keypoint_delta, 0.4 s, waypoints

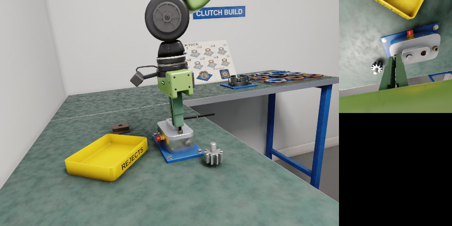R 6 190 508, 3 100 3, -30 -2 95, 5. Base. Camera 260, -2 29 96, 100 8 0

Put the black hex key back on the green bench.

R507499503503501485492501513 B500500500
